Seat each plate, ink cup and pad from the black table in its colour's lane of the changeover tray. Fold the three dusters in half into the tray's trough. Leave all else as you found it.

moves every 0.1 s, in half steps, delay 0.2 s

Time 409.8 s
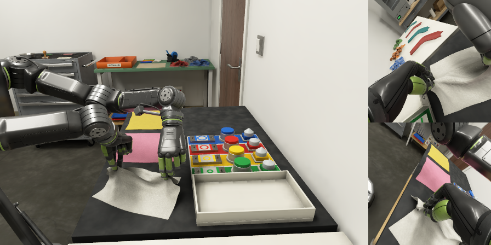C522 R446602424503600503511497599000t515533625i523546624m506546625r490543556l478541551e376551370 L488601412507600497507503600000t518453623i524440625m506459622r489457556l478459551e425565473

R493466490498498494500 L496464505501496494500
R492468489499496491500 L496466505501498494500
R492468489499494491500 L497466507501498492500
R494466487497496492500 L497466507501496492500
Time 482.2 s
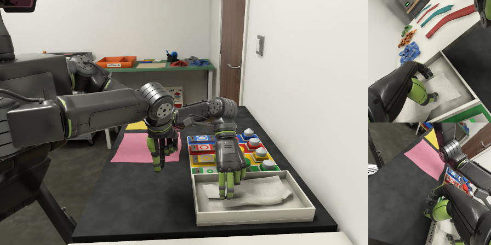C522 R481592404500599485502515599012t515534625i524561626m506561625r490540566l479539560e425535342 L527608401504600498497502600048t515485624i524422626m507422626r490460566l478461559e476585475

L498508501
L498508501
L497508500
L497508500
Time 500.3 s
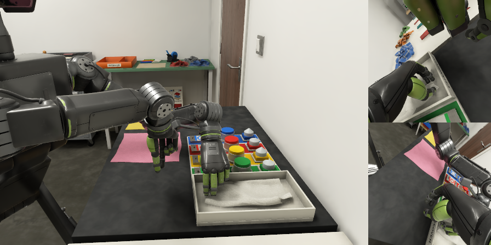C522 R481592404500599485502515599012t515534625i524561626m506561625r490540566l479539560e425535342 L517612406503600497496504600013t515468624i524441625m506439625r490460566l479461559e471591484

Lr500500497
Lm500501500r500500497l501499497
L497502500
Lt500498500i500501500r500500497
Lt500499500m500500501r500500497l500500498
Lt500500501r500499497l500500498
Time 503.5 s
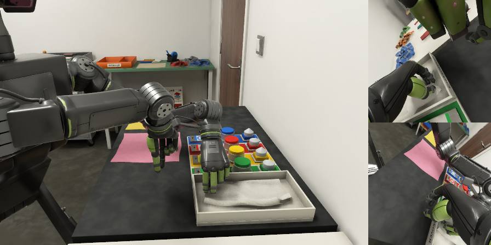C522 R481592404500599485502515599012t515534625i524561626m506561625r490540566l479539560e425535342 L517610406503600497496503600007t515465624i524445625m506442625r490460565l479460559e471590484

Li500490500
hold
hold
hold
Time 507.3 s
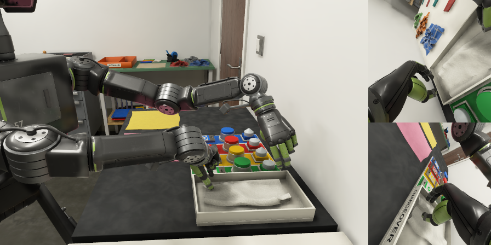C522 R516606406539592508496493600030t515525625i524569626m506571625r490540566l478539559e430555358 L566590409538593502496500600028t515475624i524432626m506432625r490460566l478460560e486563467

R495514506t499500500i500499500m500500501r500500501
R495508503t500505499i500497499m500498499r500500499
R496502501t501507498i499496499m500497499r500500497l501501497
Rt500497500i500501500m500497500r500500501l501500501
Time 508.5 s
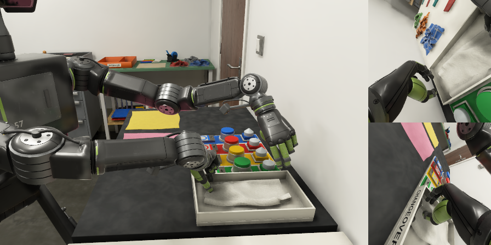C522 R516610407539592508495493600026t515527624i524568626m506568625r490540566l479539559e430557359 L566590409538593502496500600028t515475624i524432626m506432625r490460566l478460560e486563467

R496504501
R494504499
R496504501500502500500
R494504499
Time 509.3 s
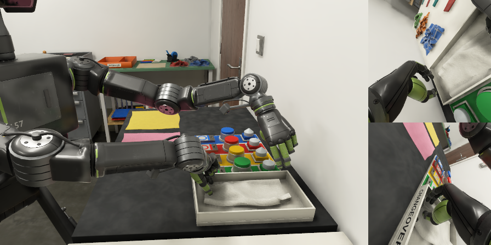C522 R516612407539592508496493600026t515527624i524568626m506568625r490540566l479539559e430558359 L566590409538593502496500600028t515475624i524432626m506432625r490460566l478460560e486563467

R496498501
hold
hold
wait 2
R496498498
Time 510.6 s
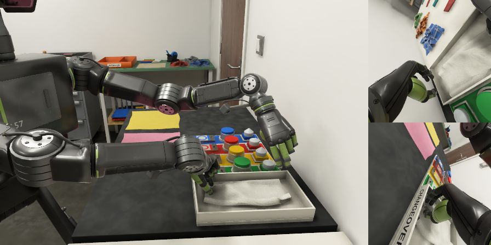C522 R516613407539592508496493600015t515532624i524562626m506562625r490540566l479539559e430558360 L566590409538593502496500600028t515475624i524432626m506432625r490460566l478460560e486563467

Rt500505500i500493500m500495500
Rt500505500i500493499m500495500
Rt500505500i500492499m500495500
R495500496t500506500i500492498m500495500
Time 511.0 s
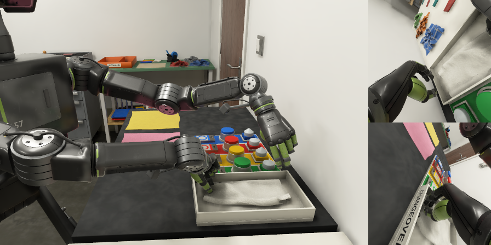C522 R516612408539592508496493600004t515537625i524556627m506556625r490540566l479539559e430558361 L566590409538593502496500600028t515475624i524432626m506432625r490460566l478460560e486563467

Rt500507500m500495500
Rt501508499m500494499
Rt501507498i499496499m500497498
R496500498t502513496i498495498m499494497r500500499l500500499
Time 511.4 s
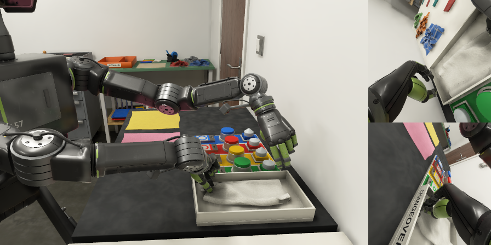C522 R516613407539592508496493600000t514538626i525549625m506552627r490540566l479539559e430558360 L566590409538593502496500600028t515475624i524432626m506432625r490460566l478460560e486563467

Rt502516494i497493497m499492495r500500497l500500497
Rt502516495m499492496l501500497
Rr500500497
Rr500500497l501501498
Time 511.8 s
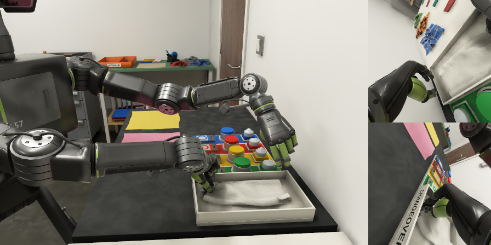C522 R516612407539592508496493600000t514539626i525549625m506552626r490540564l479539558e430558360 L566590409538593502496500600028t515475624i524432626m506432625r490460566l478460560e486563467

Rl500500498
Rr500500497l500500498
R496500501r500500497l500500498
Rl500501498
Rr500501498l500501498
Rr500501498l500501498
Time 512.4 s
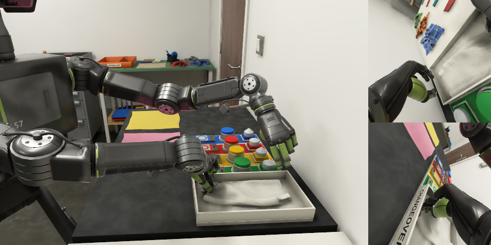C522 R516612407539592508496493600000t514539626i525549625m506552626r490540559l479540554e430558360 L566590409538593502496500600028t515475624i524432626m506432625r490460566l478460560e486563467

hold
R496498498r499501499l500501499
hold
R496500498r499502499
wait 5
R496494498
R496490498
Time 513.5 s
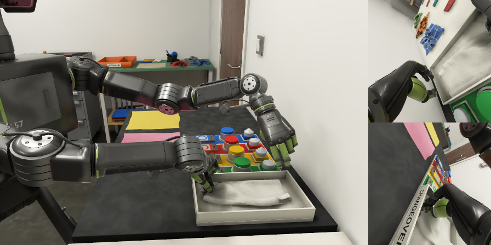C522 R516612407539592508496493600000t514539626i525549625m506552626r490543556l478542551e430558360 L566590409538593502496500600028t515475624i524432626m506432625r490460566l478460560e486563467

R496484501t502514496m500493497
R496480501t502511497i498495498m500494498
R494478499t501510497m500495498r500500502l501499501
R496476498t501510497r500499503l501499502
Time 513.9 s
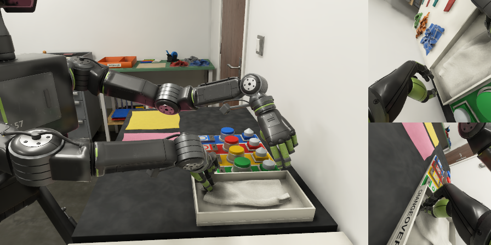C522 R516611407539592508496493600000t514539626i525549625m507552627r490543556l478542551e430557359 L566590409538593502496500600028t515475624i524432626m506432625r490460566l478460560e486563467

R496476498l501499503
R496478498r500499502
R496480498
R496480498
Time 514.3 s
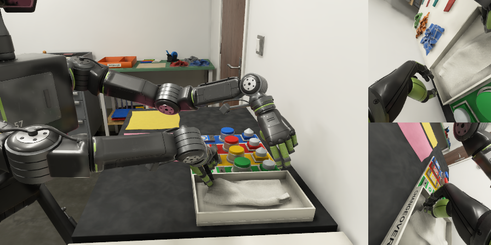C522 R516606407539592508496493600000t514539626i525549625m507552627r490542559l479541554e430554358 L566590409538593502496500600028t515475624i524432626m506432625r490460566l478460560e486563467

R494484499
R494488499
hold
hold
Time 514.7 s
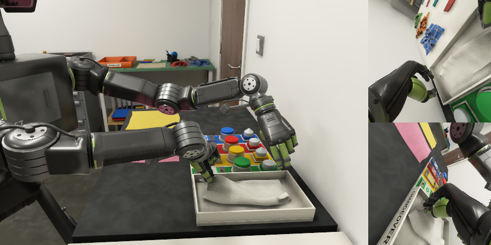C522 R516603407539592508496493600000t514539626i525549625m507552627r490541560l479541554e430553357 L566590409538593502496500600028t515475624i524432626m506432625r490460566l478460560e486563467

hold
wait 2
R499484498499500498500
R499470496499500496500
R501456494499500496500
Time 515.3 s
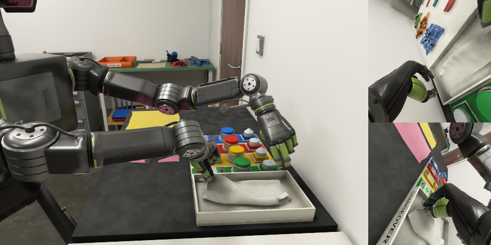C522 R516603407539592508496493600000t514539626i525549625m507552627r490541560l479541554e430553357 L566590409538593502496500600028t515475624i524432626m506432625r490460566l478460560e486563467

R503448490499500496500
R505442489498500494500
R505442489498500494500
R503440490497500495500
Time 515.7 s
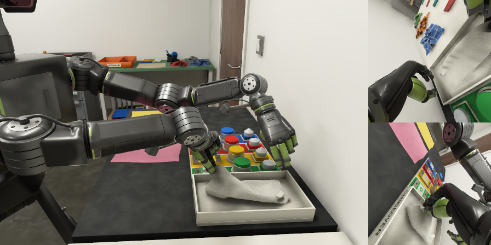C522 R518592405543590507496494600000t514539626i525549625m507552627r490541560l479541554e430547355 L566590409538593502496500600028t515475624i524432626m506432625r490460566l478460560e486563467

R503440490497500495500
R501440492498500494500
R500440493498500494500
R499440491499502496500
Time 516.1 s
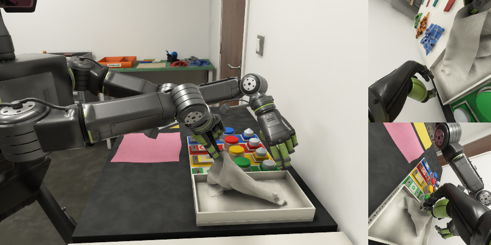C522 R520579403546589505496497600000t514539626i525549625m507552627r490541560l479541554e430540354 L566590409538593502496500600028t515475624i524432626m506432625r490460566l478460560e486563467

R497440492499502496500
R497438492498500494500
R497438495e498460511
R494440495498500497500e498460511
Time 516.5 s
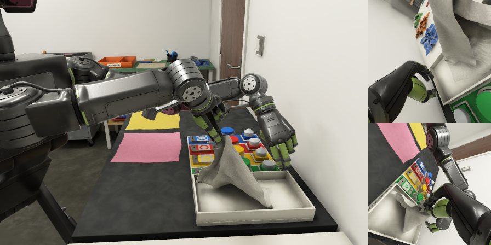C522 R520566401549587504496498600000t514539626i525549625m507552627r490541560l479541554e430533354 L566590409538593502496500600028t515475624i524432626m506432625r490460566l478460560e486563467

R494440495498500494500e499466508
R495440493
R495440493499500496500
R494446495498500497500
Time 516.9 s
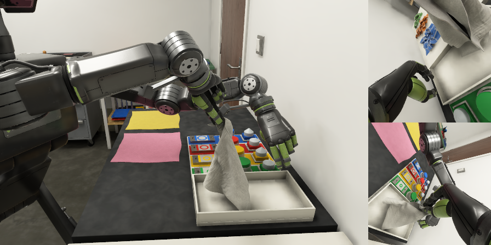C522 R520555400552585503496499600000t514539626i525549625m507552627r490541560l479541554e429527354 L566591409538593502496500600028t515475624i524432626m506432625r490460566l478460560e486564467

R494452495498500497500
R495460496499500496500
R495472496
R495484496
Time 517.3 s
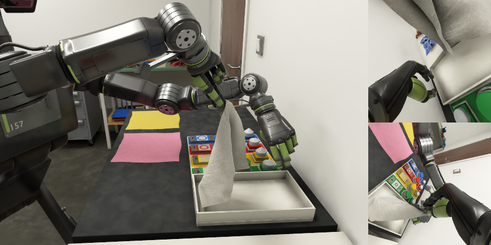C522 R520544399554584502496500600000t514539626i525549625m507552627r490541560l479541554e428520357 L566590409538593502496500600028t515475624i524432626m506432625r490460566l478460560e486564467

hold
hold
hold
hold
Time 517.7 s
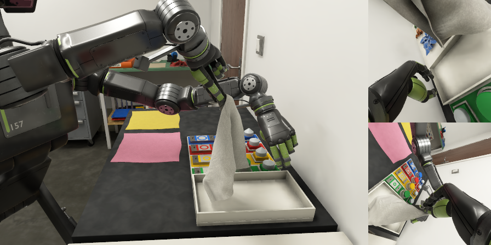C522 R520541399555584502496500600000t514539626i525549625m507552627r490541560l479541554e428519358 L566590409538593502496500600028t515475624i524432626m506432625r490460566l478460560e486564467

hold
hold
hold
hold
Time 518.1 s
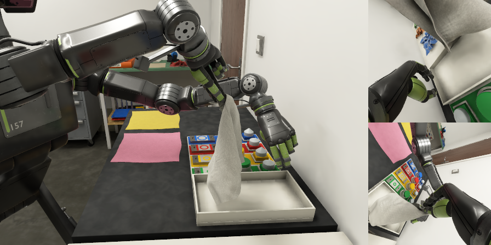C522 R520541399555584502496500600000t514539626i525549625m507552627r490541560l479541554e428519358 L566590409538593502496500600028t515475624i524432626m506432625r490460566l478460560e486564467

hold
R493500497
hold
R494498499
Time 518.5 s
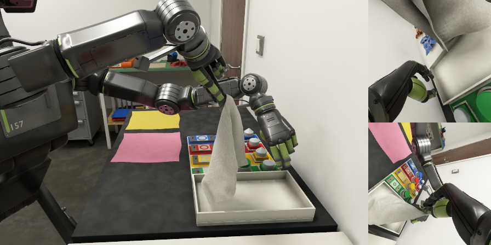C522 R520542399555584502496500600000t514539626i525549625m507552627r490541560l479541554e428519357 L566590409538593502496500600028t515475624i524432626m506432625r490460566l478460560e486564467

hold
hold
hold
hold
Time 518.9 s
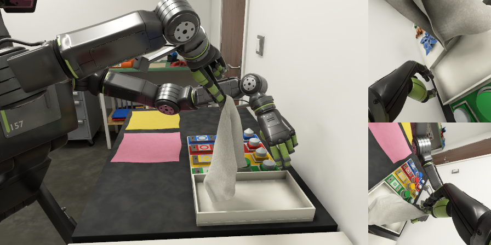C522 R520542399555584502496500600000t514539626i525549625m507552627r490541560l479541554e428519357 L566590409538593502496500600028t515475624i524432626m506432625r490460566l478460560e486564467

hold
hold
hold
hold
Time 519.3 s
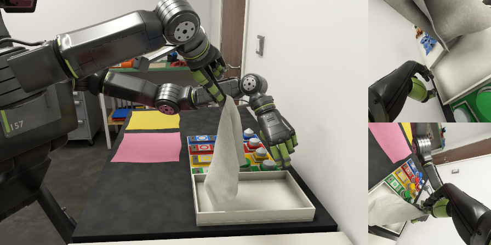C522 R520542399555584502496500600000t514539626i525549625m507552627r490541560l479541554e428519357 L566590409538593502496500600028t515475624i524432626m506432625r490460566l478460560e486564467

hold
hold
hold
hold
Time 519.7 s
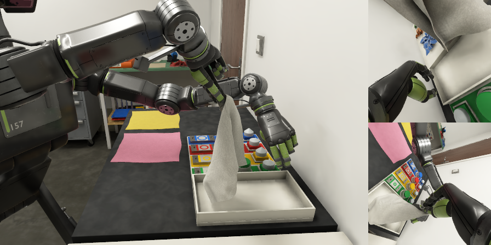C522 R520542399555584502496500600000t514539626i525549625m507552627r490541560l479541554e428519357 L566590409538593502496500600028t515475624i524432626m506432625r490460566l478460560e486564467

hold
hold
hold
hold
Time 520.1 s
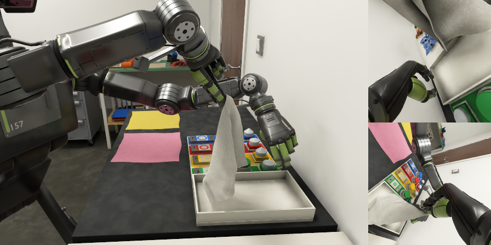C522 R520542399555584502496500600000t514539626i525549625m507552627r490541560l479541554e428519357 L566590409538593502496500600028t515475624i524432626m506432625r490460566l478460560e486564467

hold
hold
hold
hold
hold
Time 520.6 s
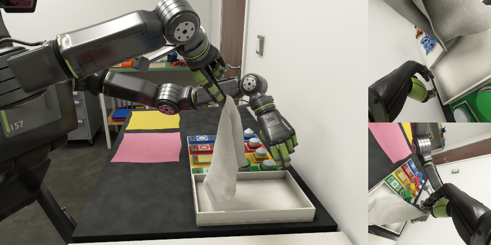C522 R520542399555584502496500600000t514539626i525549625m507552627r490541560l479541554e428519357 L566590409538593502496500600028t515475624i524432626m506432625r490460566l478460560e486564467

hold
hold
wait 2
R490496500 L487490499499498506500t500499500i500501500
R484496502 L477484499499496513500t500495499i500503499m500501500l500500499
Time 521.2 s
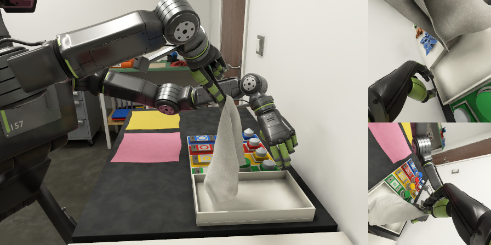C522 R520542399555584502496500600000t514539626i525549625m507552627r490541560l479541554e428519357 L566590409538593502496500600028t515475624i524432626m506432625r490460566l478460560e486564467

R478494501 L467476499500496520500t500497500i500502500m500503501l500501500
R476492500 L462472498497494524500t500496499i500502499m500501500
R476492500 L460470499499492526500t500494498i499504499m500502499r500499498l501500498
R475492503 L458470500498492528500t500499500i500501500m500501500r500499500l501500500
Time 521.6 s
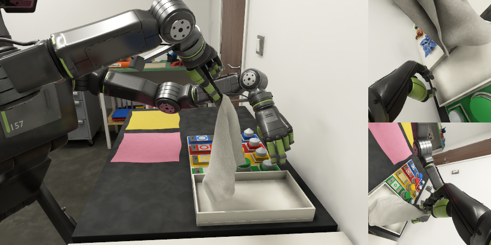C522 R517541399555584502496500600000t514539626i525549625m507552627r490541560l479541554e426518352 L560587409525597501492501600022t515471624i524434625m506434625r490460566l478461559e486562467

R475492503 L457470499498494528500t500496500i500502500m500503500r500500499l501499499
R475492503 L457472499498494528500t500495499i500502500m500504499r500500497l500500498
R473492504 L457472499498492528500t500503501i500498500m501500500r500500501l500500501
R474492501 L460476499498492528500r500500502
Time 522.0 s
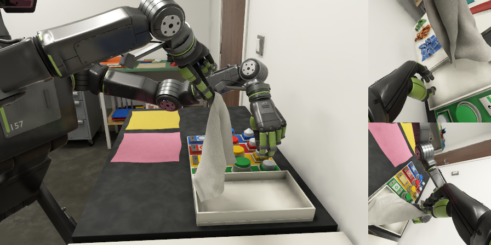C522 R513540399555584502496500600000t514539626i525549625m507552627r490541560l479541554e424517348 L552582409507600500488500599017t515468624i524437625m506435625r490459565l479461558e487560466

R474492501 L462478498498492528500i500497501m500498501r500500502l500500502
R474492501 L463482497500492527500r500500501
R475494503 L463484497500492527500
R475494503 L465486496498492528500
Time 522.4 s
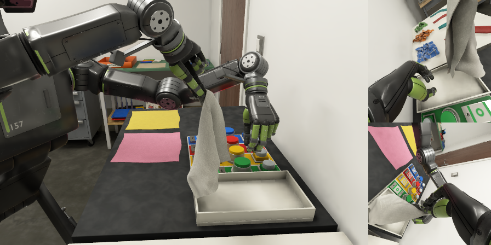C522 R508538400555584502496500600000t514539626i525549625m507552627r490541560l479541554e421516342 L542577408483599498481499598022t515471624i524434626m506435625r490460566l479461559e487558465

R475492503 L465486496498492528500
R474490501 L465486496497492527500
R475492503 L465488496497492527500
R475492503 L465488496500492527500
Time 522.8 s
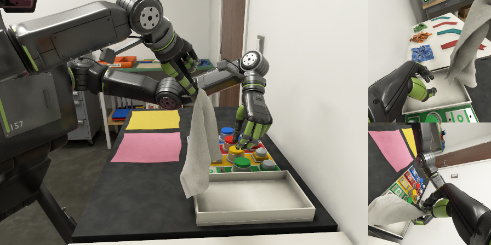C522 R503537401555584502496500600000t514539626i525549625m507552627r490541560l479541554e418514339 L534574407463593494476497597022t515471624i523434626m506435625r490460566l479461559e487558464

R475494503 L465488496500492527500
R476492500 L468488496498492528500
R478492501 L468490496499494526500
R480492502 L470490496499494523500
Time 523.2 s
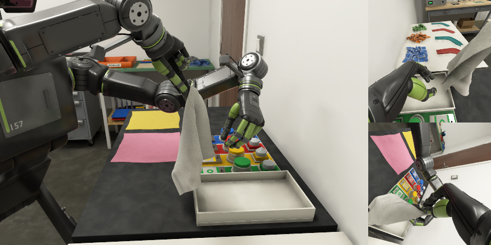C522 R498536401555584502496500600000t514539626i525549625m507552627r490541560l479541554e415513336 L527572405445583490471493595022t515471624i523434626m506435625r490460566l479461559e486561463

R484494502 L476492497498496518500
R487496499 L483494497499496513500e500500507
L489496498
R496498501
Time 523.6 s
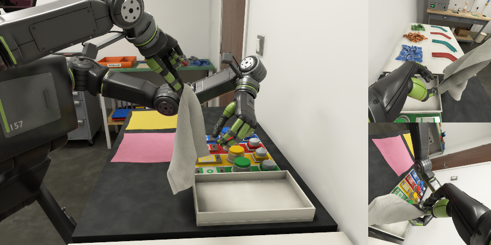C522 R496535401555584502496500600000t514539626i525549625m507552627r490541560l479541554e414512335 L522570405435575487469490595022t515471624i523434626m506435625r490460566l479461559e486563463

hold
hold
hold
hold
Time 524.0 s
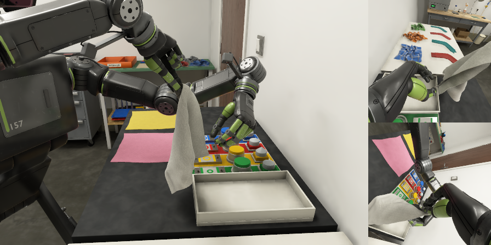C522 R495535401554584502496500600000t514539626i525549625m507552627r490541560l479541554e414512334 L522570405434574487469489594022t515471624i523434626m506435625r490460566l479461559e486563465

hold
hold
hold
hold
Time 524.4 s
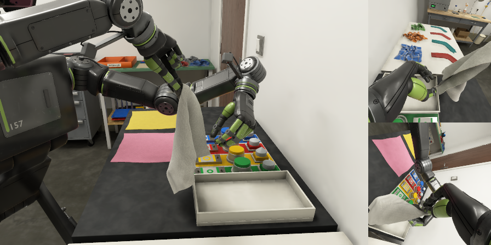C522 R495535401554584502496500600000t514539626i525549625m507552627r490541560l479541554e414512334 L522570405434574487469489594022t515471624i523434626m506435625r490460566l479461559e486563465

hold
hold
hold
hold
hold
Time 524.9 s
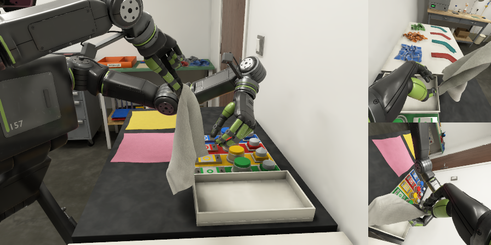C522 R495535401554584502496500600000t514539626i525549625m507552627r490541560l479541554e414512334 L522570405434574487469489594022t515471624i523434626m506435625r490460566l479461559e486563465

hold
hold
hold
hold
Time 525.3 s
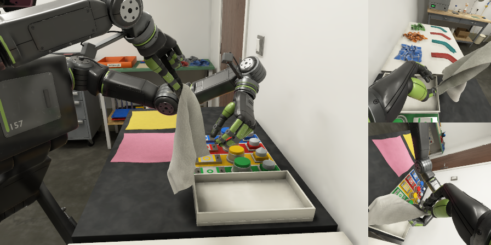C522 R495535401554584502496500600000t514539626i525549625m507552627r490541560l479541554e414512334 L522570405434574487469489594022t515471624i523434626m506435625r490460566l479461559e486563465

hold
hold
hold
L493500497
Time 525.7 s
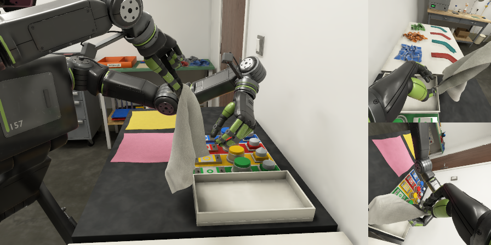C522 R495535401554584502496500600000t514539626i525549625m507552627r490541560l479541554e414512334 L522570405434574487469489594022t515471624i523434626m506435625r490460566l479461559e486563465

L489502495
L485506493
L484508492
L484508492e499508508
